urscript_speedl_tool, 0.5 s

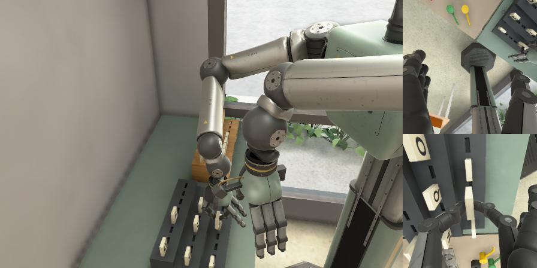R 35 887 754, 0 100 1, 98 0 -19, 6, tips 0 -13 144, 23 90 139, 0 11 146, -23 90 139. L 99 546 455, 0 100 0, -31 0 95, 126, tips 0 76 145, 23 -74 147, 0 -74 147, -23 -74 147. Base. Camera 1796, -1 58 82, 100 2 0

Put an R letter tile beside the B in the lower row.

speedl(in_tool([0.141, -0.010, -0.107, 0.00, 0.00, 0.00]), a=5) # right
rq_move(255) # right
set_thumb([0.000, 0.000, 0.000]) # right
set_index([0.000, -0.019, 0.011]) # right
set_middle([0.000, 0.000, 0.000]) # right
set_ring([0.000, -0.011, 0.005]) # right
speedl(in_tool([0.000, -0.001, 0.000, 0.00, 0.00, 0.00]), a=5) # left
rq_move(0) # left
set_thumb([0.000, 0.000, 0.000]) # left
set_index([0.000, 0.000, 0.000]) # left
set_middle([0.000, 0.000, 0.000]) # left
set_ring([0.000, 0.000, 0.000]) # left
set_base([0.000, 0.000, 0.000])
